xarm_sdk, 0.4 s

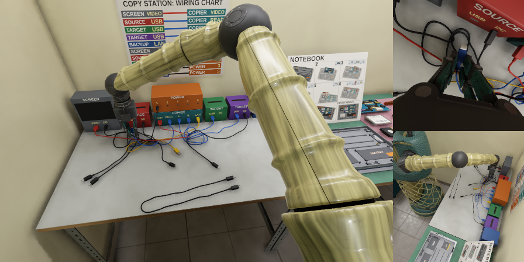R 849 40 860, 7 -2 -100, -8 -100 1, 15. Base. Head -18 40. Camera 131 -27 1412, 73 -24 -64, -31 -95 0
arm.set_servo_cartesian([849.4, 39.9, 859.6, 179.2, -3.9, -4.4])
arm.set_gripper_position(115)
base.move(0.0, 0.0, 0.0)
head.move(-18.3, 40.0)

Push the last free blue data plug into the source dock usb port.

arm.set_servo_cartesian([856.3, 43.8, 847.4, 179.6, -4.3, -10.2])
arm.set_gripper_position(90)
